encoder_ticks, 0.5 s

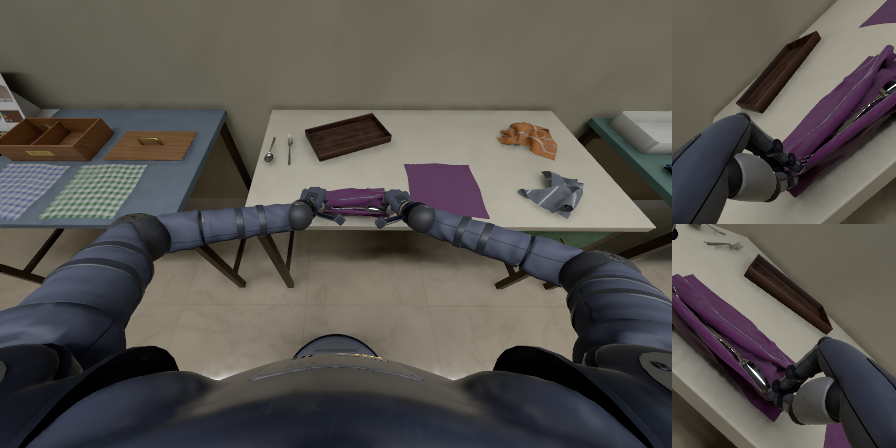R joints 45 45 -78 96 5 -41 71, 582 -173 891, 26 6 -96, 94 21 26, 0, tips 13 45 123, 25 45 124, 6 53 127, -10 43 56, -22 41 51. L joints 57 28 -93 91 4 -54 84, 587 50 897, 26 -5 -97, -95 19 -26, 0, tips 15 -40 125, 26 -49 125, 6 -49 127, -10 -43 56, -22 -42 51. Torso joints 825. Base. Head 0 57. Camera 120 0 1523, 54 0 -84, 0 -100 0
2556,2560,1159,3140,2100,1584,2854,0,13,45,123,25,45,124,6,53,127,-10,43,56,-22,41,51,2692,2366,987,3088,2089,1430,3008,0,15,-40,125,26,-49,125,6,-49,127,-10,-43,56,-22,-42,51,825,0,0,2048,2048,2700

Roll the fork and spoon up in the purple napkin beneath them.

2635,2535,1113,3092,2271,1562,2758,0,19,71,111,19,35,119,4,35,117,-10,43,56,-21,41,51,2737,2342,981,3034,2246,1446,2922,0,19,-72,110,19,-34,118,5,-33,117,-10,-43,56,-22,-42,51,825,0,0,2048,2048,2700
